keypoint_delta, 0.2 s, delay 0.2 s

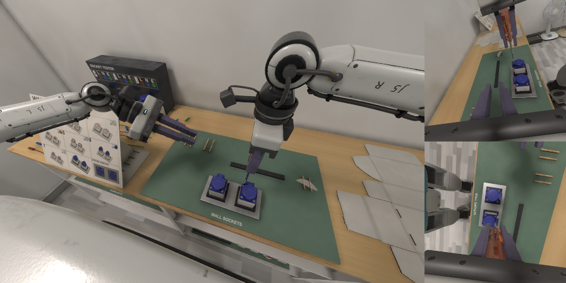R 110 329 218, 0 100 0, 31 0 95, 25. L -67 330 322, 83 55 0, -12 19 -97, 20. Base. Camera 545, 0 74 68, 100 0 0

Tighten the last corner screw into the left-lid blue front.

R500500501526499527474499473 L500500500 B500500500
